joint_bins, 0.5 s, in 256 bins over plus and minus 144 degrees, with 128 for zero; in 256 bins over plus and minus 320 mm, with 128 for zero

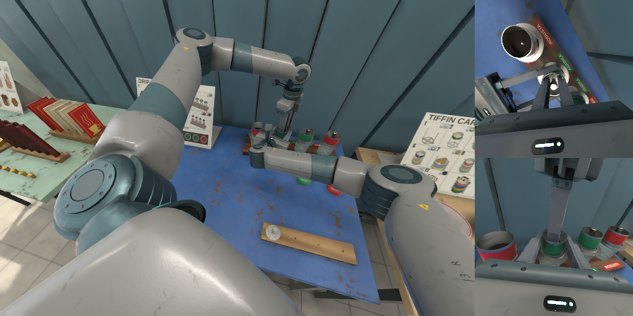R joints 78 -20 -111 78 5 -85 108, 670 311 124, 95 21 -24, 21 -98 0, 57. L joints 103 43 -111 89 100 -78 137, 666 311 128, 0 0 -100, 100 7 0, 20. Torso joints 675. Base. Head 44 49. Camera 112 58 598, 47 46 -76, 70 -72 0

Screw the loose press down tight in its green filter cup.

128 128 128 128 128 128 128 97 128 128 128 128 128 128 142 0 128 128 128 128 128 128
